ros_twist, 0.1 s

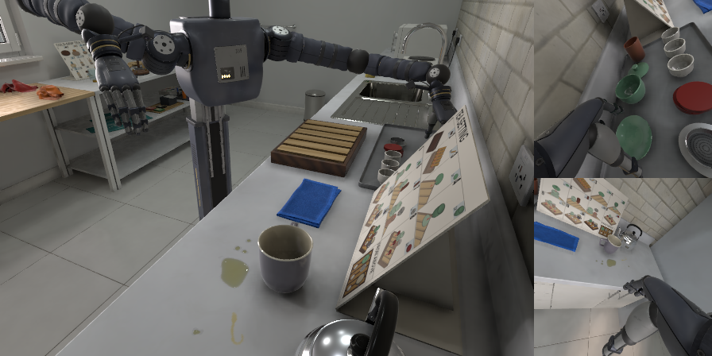R 388 -412 1124, 0 0 -100, 100 0 0, 96, tips 15 -12 123, 21 106 124, 4 106 125, -13 107 122, -28 104 102. L 634 476 946, 0 -1 -100, -87 50 0, 96, tips 15 10 124, 24 -100 126, 7 -105 125, -10 -41 66, -21 -39 60. Base. Camera 1137 -576 1364, -71 51 -48, 58 82 0

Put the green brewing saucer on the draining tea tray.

right_twist: {linear: {x: 0.000, y: 0.000, z: 0.000}, angular: {x: 0.00, y: 0.00, z: 0.00}}
right_gripper: {position: 0.096}
right_thumb: {thumb_x: 0.000, thumb_y: 0.000, thumb_z: 0.000}
right_index: {index_x: 0.000, index_y: 0.000, index_z: 0.000}
right_middle: {middle_x: 0.000, middle_y: 0.000, middle_z: 0.000}
right_ring: {ring_x: 0.000, ring_y: 0.000, ring_z: 0.000}
right_little: {little_x: 0.000, little_y: 0.000, little_z: 0.000}
left_twist: {linear: {x: -0.003, y: -0.002, z: -0.035}, angular: {x: 0.00, y: 0.00, z: 0.00}}
left_gripper: {position: 0.096}
left_thumb: {thumb_x: 0.000, thumb_y: 0.000, thumb_z: 0.000}
left_index: {index_x: 0.000, index_y: 0.000, index_z: 0.000}
left_middle: {middle_x: 0.000, middle_y: 0.000, middle_z: 0.000}
left_ring: {ring_x: 0.000, ring_y: 0.000, ring_z: 0.000}
left_little: {little_x: 0.000, little_y: 0.000, little_z: 0.000}
cmd_vel: {linear: {x: 0.000, y: 0.000}, angular: {z: 0.00}}
